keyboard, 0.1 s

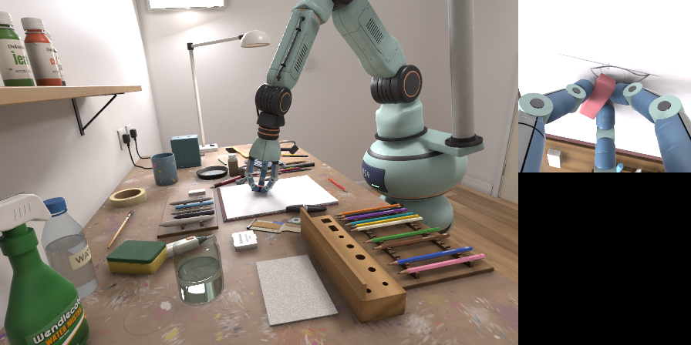R -18 296 795, -21 98 7, -16 3 -99, 15, tips 0 -20 150, 11 7 148, -10 7 148. Base. Camera 328, -2 30 95, 100 7 0

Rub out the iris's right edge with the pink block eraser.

> x14
